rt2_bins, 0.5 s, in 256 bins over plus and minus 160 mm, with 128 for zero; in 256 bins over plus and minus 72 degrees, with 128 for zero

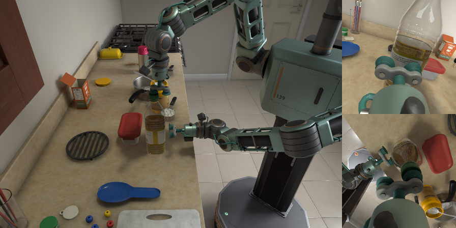R 516 -361 282, 0 0 -100, 50 -87 0, 0. L 505 -326 115, 73 -68 0, -68 -73 2, 0. Camera 1030 187 719, -59 -56 -58, -69 72 0

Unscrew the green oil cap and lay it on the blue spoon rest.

0 129 129 121 128 128 128 255 140 117 127 128 127 129 255
